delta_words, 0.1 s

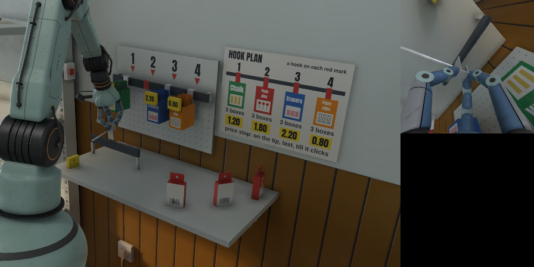R -290 465 1373, 15 94 29, 44 -33 84, 11, tips 0 -28 146, 6 3 145, -5 3 146. Base. Camera 626, 2 34 94, 100 -6 0

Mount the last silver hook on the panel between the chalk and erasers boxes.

R right 29 up 48 near 10 ccw 3 close 1t500512496i484492489m515492489 B500500500
